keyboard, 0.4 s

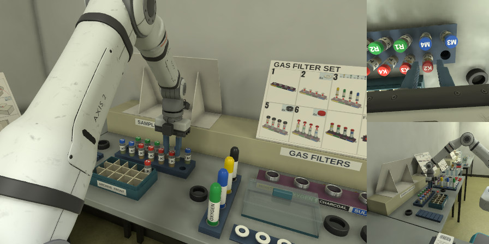R -28 404 736, 0 100 0, 91 0 -41, 32. Camera 486, 1 37 93, 100 -3 0

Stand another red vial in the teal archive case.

> f6 x32
